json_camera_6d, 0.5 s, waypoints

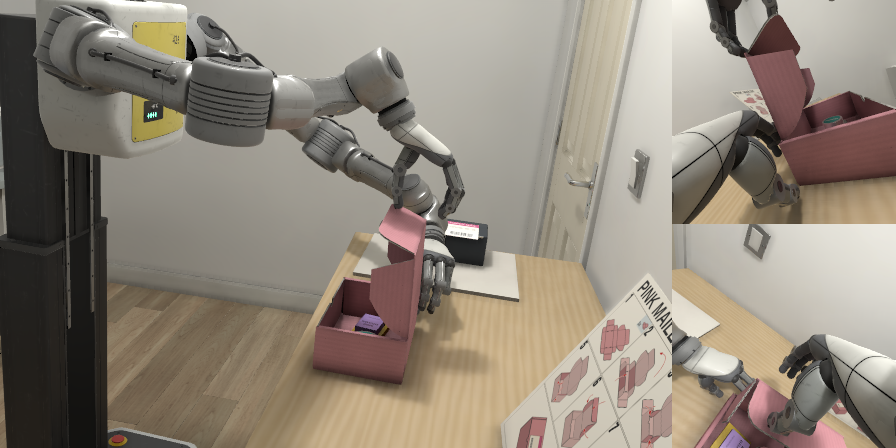R 147 -34 1199, -14 95 30, 97 19 -15, 60, tips 12 13 134, 25 88 135, 7 89 135, -12 89 131. L 159 154 1304, -21 94 -26, -24 21 95, 50, tips 13 -18 134, 25 -84 135, 7 -84 135, -11 -44 71. Base. Camera 559, 9 -95 -30
{"right": {"position": [0.147, -0.034, 1.199], "rotation": [0.199, -0.266, 0.943, 0.971, 0.187, -0.152], "gripper": 0.060, "thumb": [0.012, 0.013, 0.134], "index": [0.025, 0.088, 0.135], "middle": [0.007, 0.089, 0.135], "ring": [-0.012, 0.089, 0.131]}, "left": {"position": [0.159, 0.154, 1.304], "rotation": [-0.947, -0.262, -0.186, -0.243, 0.208, 0.947], "gripper": 0.050, "thumb": [0.013, -0.018, 0.134], "index": [0.025, -0.084, 0.135], "middle": [0.007, -0.084, 0.135], "ring": [-0.011, -0.044, 0.071]}, "base": [0.000, 0.000, 0.000]}

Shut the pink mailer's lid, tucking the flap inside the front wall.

{"right": {"position": [0.075, 0.016, 1.228], "rotation": [0.202, -0.268, 0.942, 0.979, 0.084, -0.186], "gripper": 0.060, "thumb": [0.012, 0.013, 0.134], "index": [0.025, 0.088, 0.135], "middle": [0.007, 0.089, 0.135], "ring": [-0.011, 0.089, 0.131]}, "left": {"position": [0.158, 0.153, 1.304], "rotation": [-0.947, -0.261, -0.185, -0.243, 0.208, 0.948], "gripper": 0.050, "thumb": [0.013, -0.018, 0.134], "index": [0.026, -0.083, 0.135], "middle": [0.007, -0.084, 0.135], "ring": [-0.011, -0.044, 0.071]}, "base": [0.000, 0.000, 0.000]}
